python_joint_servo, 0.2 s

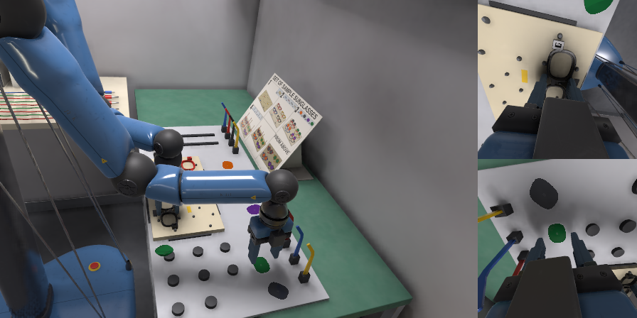R joints 19 26 73 0 -99 67, 564 -383 855, 0 1 -100, -100 -7 0, 53. L joints -54 17 84 0 -101 -36, 352 -154 836, 0 0 -100, -100 0 0, 41. Torso joints 708. Base. Camera 253 -875 1503, 32 78 -54, 95 -30 13
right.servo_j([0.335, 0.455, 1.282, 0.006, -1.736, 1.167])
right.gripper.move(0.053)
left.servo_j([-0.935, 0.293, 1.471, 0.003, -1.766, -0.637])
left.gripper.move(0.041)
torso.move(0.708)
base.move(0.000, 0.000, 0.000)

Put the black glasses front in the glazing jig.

right.servo_j([0.335, 0.455, 1.281, 0.006, -1.736, 1.167])
left.servo_j([-0.934, 0.293, 1.469, 0.004, -1.765, -0.637])
left.gripper.move(0.058)
